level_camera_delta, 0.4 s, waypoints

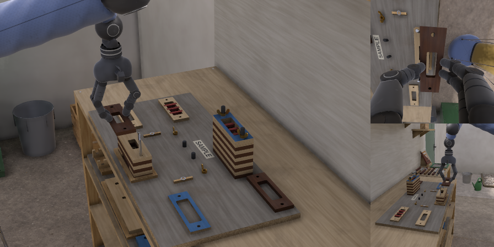R -226 819 1631, 0 100 1, -94 0 -35, 33, tips 0 -28 177, 15 28 178, -15 28 179. Base. Camera 1025, -1 47 88, 100 3 0

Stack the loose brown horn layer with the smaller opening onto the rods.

R539503505500500500485t500530488i500479493m500477492 B500500500
